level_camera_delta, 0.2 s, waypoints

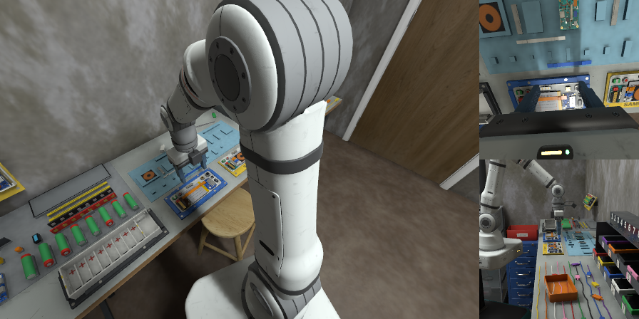R -151 513 423, 0 100 1, 70 0 71, 73. Camera 557, 0 73 68, 100 0 0

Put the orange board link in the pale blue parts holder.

R505501465500500500500
